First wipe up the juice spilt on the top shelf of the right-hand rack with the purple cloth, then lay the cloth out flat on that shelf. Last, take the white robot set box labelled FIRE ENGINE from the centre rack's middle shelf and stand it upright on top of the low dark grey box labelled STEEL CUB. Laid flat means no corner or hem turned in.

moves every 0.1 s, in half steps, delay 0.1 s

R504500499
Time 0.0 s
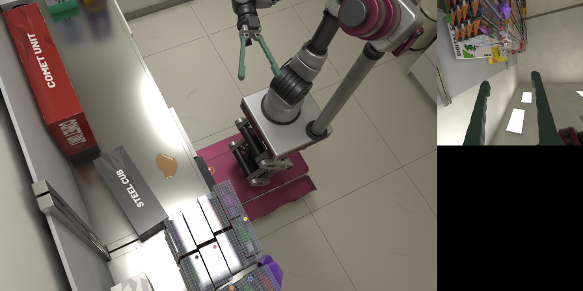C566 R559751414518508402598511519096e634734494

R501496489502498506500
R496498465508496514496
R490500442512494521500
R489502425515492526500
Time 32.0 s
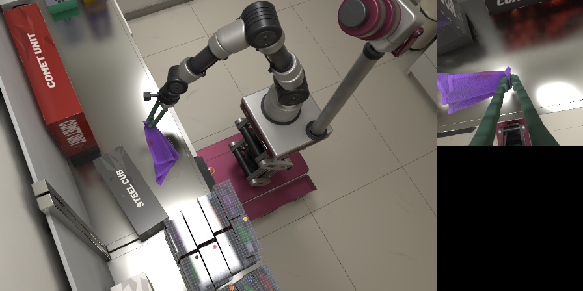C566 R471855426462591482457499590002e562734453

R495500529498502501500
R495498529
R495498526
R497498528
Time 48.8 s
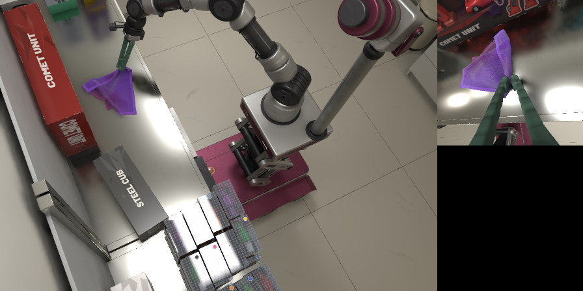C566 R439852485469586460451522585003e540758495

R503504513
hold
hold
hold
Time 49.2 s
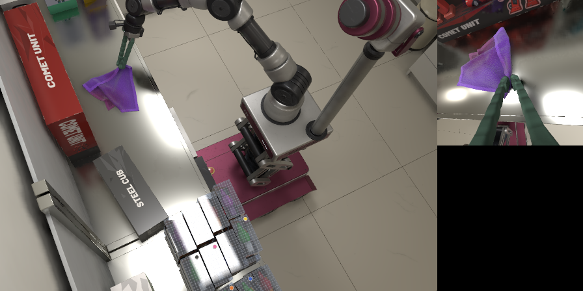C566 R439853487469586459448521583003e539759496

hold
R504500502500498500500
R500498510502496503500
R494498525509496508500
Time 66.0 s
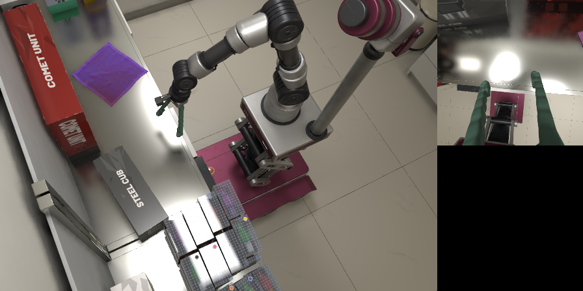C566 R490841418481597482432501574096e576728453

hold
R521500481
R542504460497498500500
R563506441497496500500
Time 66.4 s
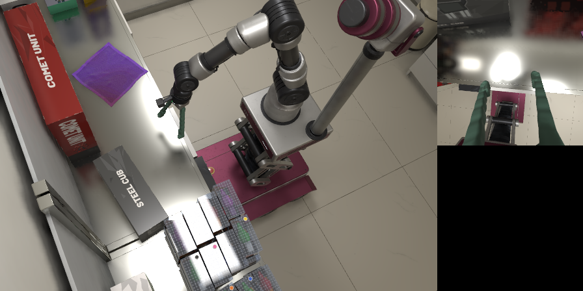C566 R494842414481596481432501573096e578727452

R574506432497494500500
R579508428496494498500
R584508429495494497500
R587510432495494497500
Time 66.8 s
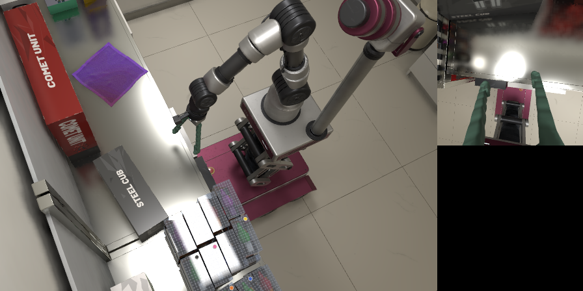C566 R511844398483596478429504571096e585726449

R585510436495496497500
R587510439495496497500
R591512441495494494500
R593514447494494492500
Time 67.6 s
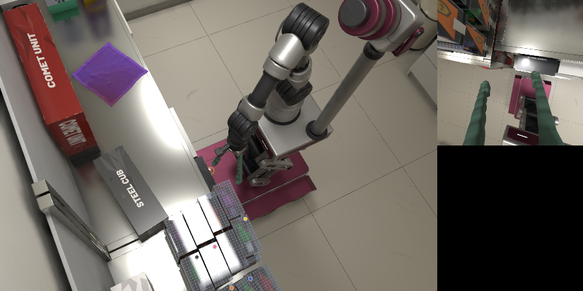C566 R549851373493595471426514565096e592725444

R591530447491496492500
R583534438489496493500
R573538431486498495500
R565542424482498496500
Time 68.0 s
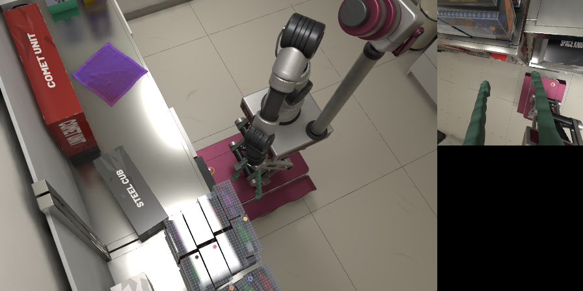C566 R566859360498593464425522562096e588727435

R557544420480498498500
R547546415478500502500
R539546411475504507500
R530544415473506514500
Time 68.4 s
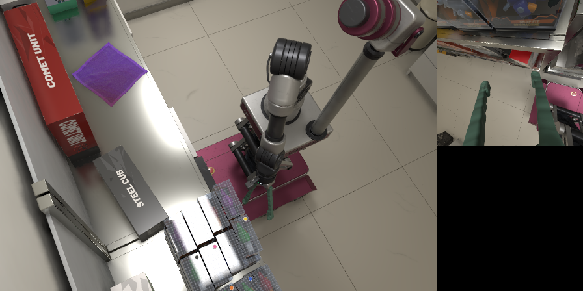C566 R576869341496587450425531558096e581735418

R522538424472510519500
R512528445476514524500
R503518465478516527500
R493508485485518530500e519542437
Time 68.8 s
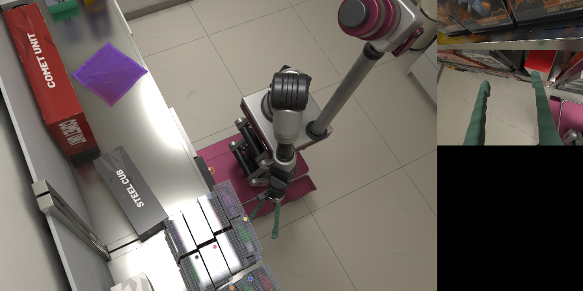C566 R579875329479575437425529560096e585745400

R489502499491522530500e528536445
R487498505493524531500e536532452
R483498508498524530500
R477504510502524529500
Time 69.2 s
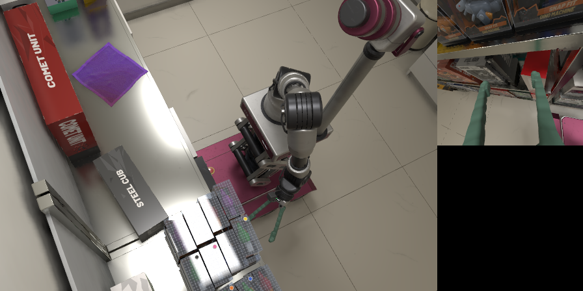C566 R575876329453564439431517570096e596751390

R472508509505526526500
R465518504507528522500
R461526495506528518500
R463530488504520512500
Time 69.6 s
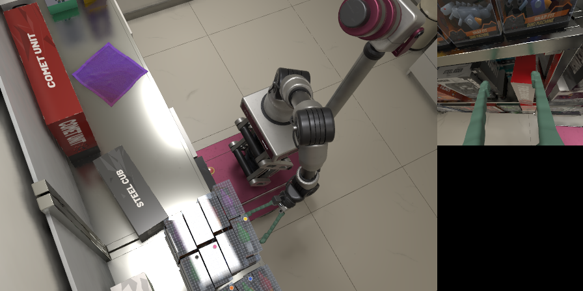C566 R567880329433558453445503583096e603759381

R470526485502512506500
R485514491501506502500
hold
hold
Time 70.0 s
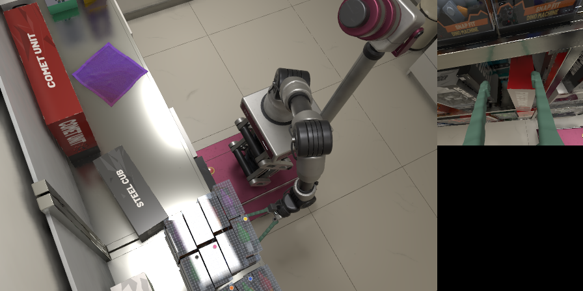C566 R563883327429556459450500587096e603764377

hold
hold
R480506503498510501500
R455514505500518503500
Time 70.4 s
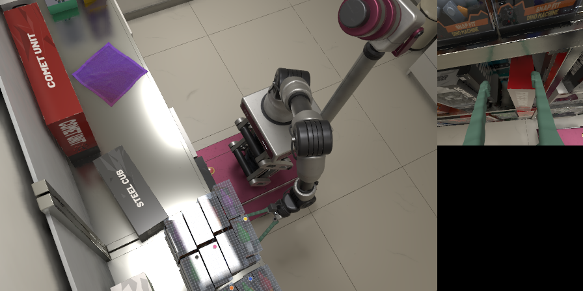C566 R561884328427556460452500588096e602764377

R442518504500522503500
R440518504498524501500
R447518503498520501500
R457522503500514503500
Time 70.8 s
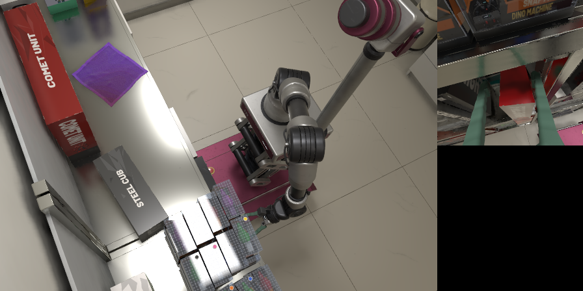C566 R549888328421555472467500594096e598770373

R471526502
R483528501500502500500
R486528498
R489528499
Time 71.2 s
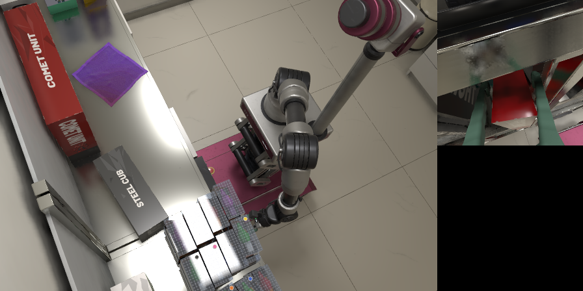C566 R543894328420554475470500595096e595776370

R494516499
hold
hold
R503498500500500500484
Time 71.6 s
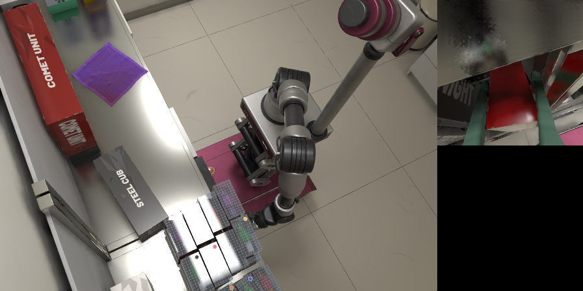C566 R542896328420554475470500595096e594778369

R503500500
hold
hold
hold
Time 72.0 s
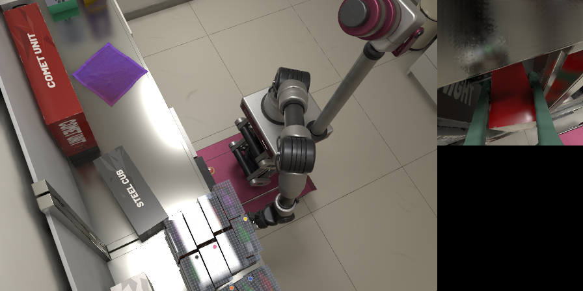C566 R542896328420554475470500595085e594778369

hold
R514496505
R525494509500502500500
R541494511498504501500
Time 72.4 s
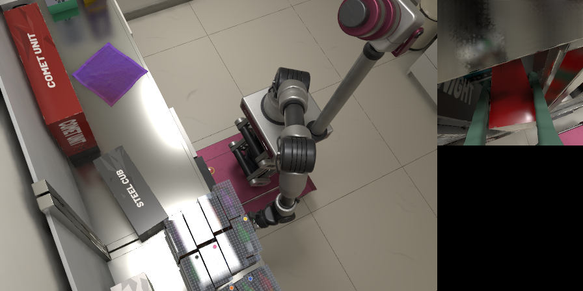C566 R544896328420555475470500596085e596777369

R551494511498504501500
R554498511500504500500
R545502508500506500500
R529502505
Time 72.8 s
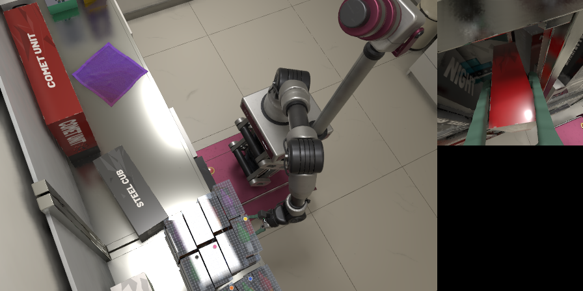C566 R554896330419554478474500597085e602778368

hold
hold
hold
hold
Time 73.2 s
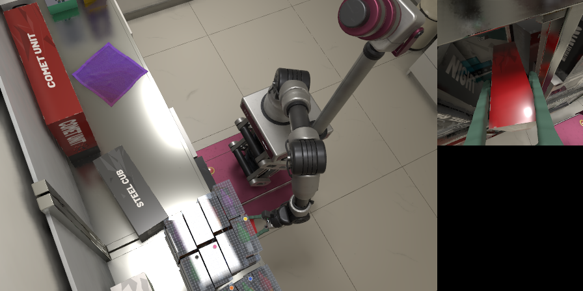C566 R555896330419554479474500597085e603779368

hold
hold
hold
R504502502499500498511
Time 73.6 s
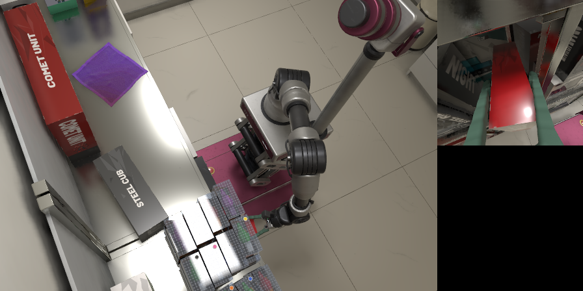C566 R555896330419554478474500597085e603779368

hold
hold
R501498502
R492496499
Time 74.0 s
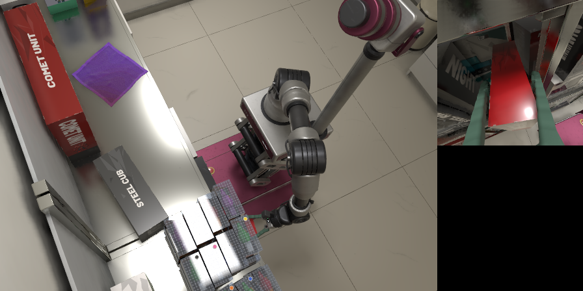C566 R556897330419555478474500597096e602779368

R472492494
R457492490502500499500
R454496490
R461500490499498498500
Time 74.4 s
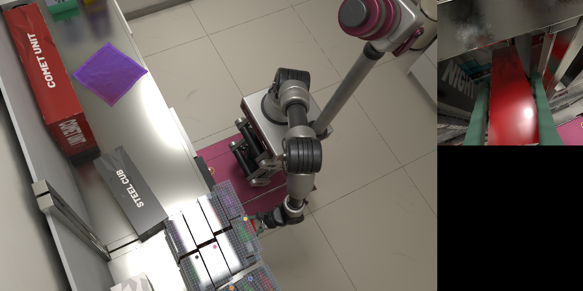C566 R547896328419555479474500597096e598777369

R467502493
R476500496
hold
R500498500
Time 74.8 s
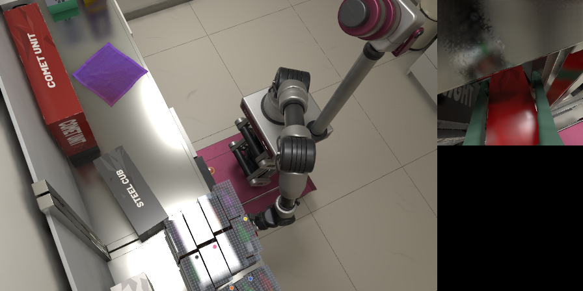C566 R542896327420555478474501596096e594778369

R503500500500500500484
hold
hold
hold
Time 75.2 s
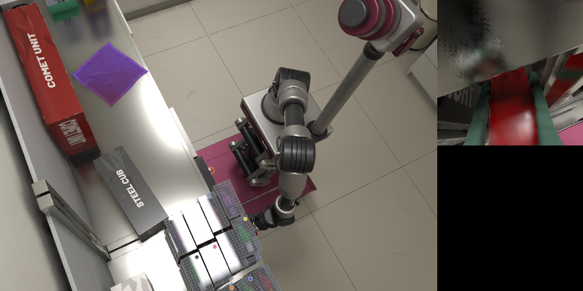C566 R542896327420555478474501596085e594778369

hold
hold
R511494504
R518488506
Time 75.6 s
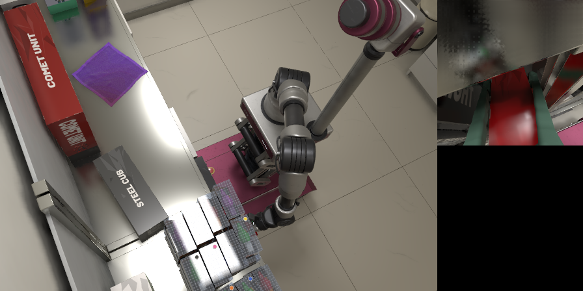C566 R542896327420555478474501596084e595777369

R522482506
R519482505
R514488505
hold
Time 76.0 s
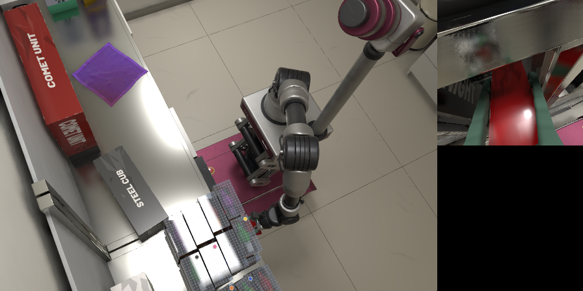C566 R546894328420555478474500596084e597775370

hold
hold
hold
R518492506
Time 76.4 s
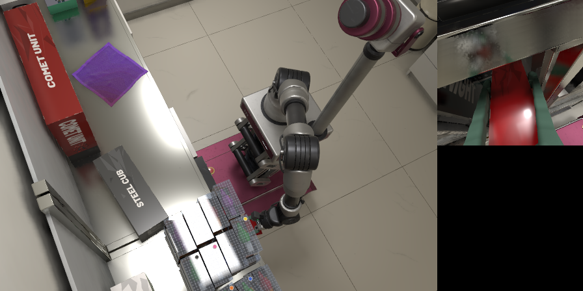C566 R546894328420555478474501596084e597775370

R534488511
R551486513
R559488517
R555488512502494499500
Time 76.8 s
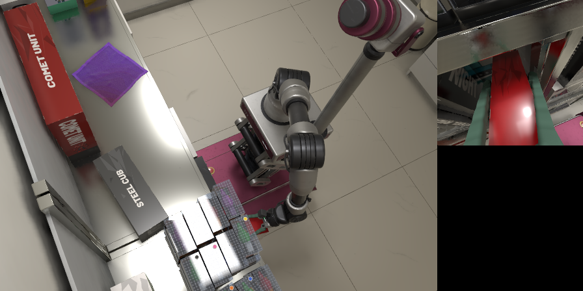C566 R555891330420555477473501596084e602773371

R545488505500488497500
R529488495499478498500
R520488490500470500500
R517490489503468500500e469492506
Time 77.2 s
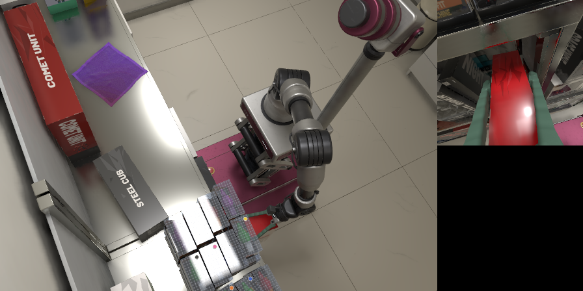C566 R562889329426556462455501589084e604770373

R519488488502468499500
R519488488500468500500
R520490490500468500500
R521490488502468499500
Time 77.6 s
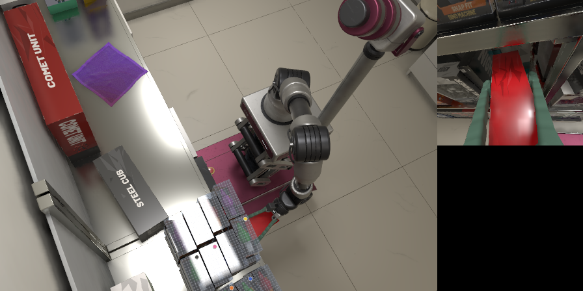C566 R565888327436555447437501578084e601767375

R520490487502468499500
R521490488500468500500
R521492491501468502500
R524492492501468502500
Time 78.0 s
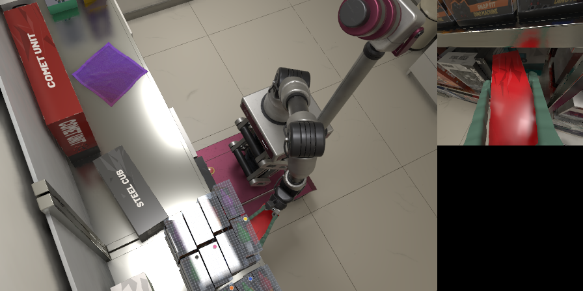C566 R569886324451556433420501560084e597764377

R524492492500468500500
R525492493500468500500
R525492493500468500500
R528492493502466499500
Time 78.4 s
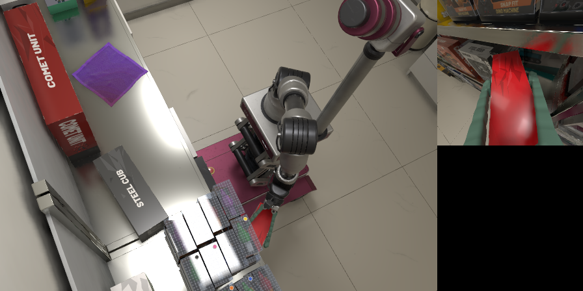C566 R574885322468555423408501539084e591763379

R526492495502468499500
R525492496500468500500
R528492496498466501500
R527492499500468500500
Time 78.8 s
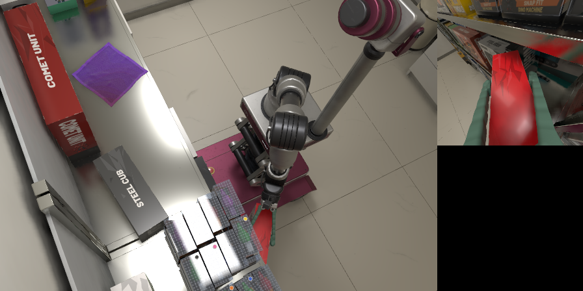C566 R579884320489556418401501515084e583762382

R530488502500468500500
R528484503500468500500
R528482506500466500500
R526474510500466500500
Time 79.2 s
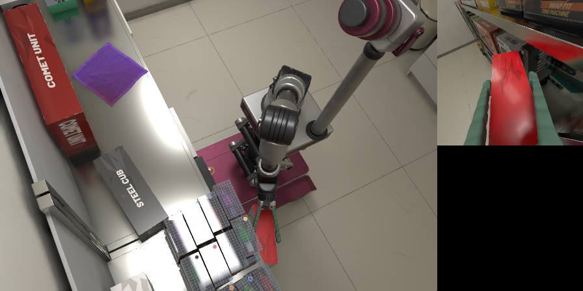C566 R585882321509556418401502490084e576760387

R522464516498468501500
R516456518498472501500
R512454519498478501500
R505470513500488500500
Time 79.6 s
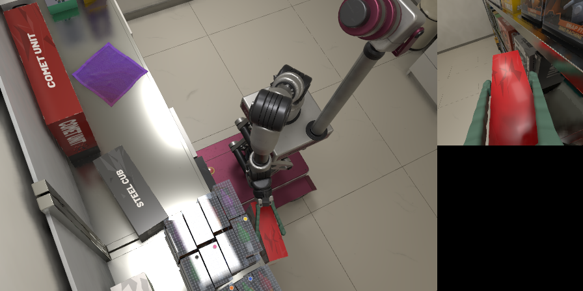C566 R588874324526556421405501469084e571752396

R505488506
hold
R506498501498500501500
hold
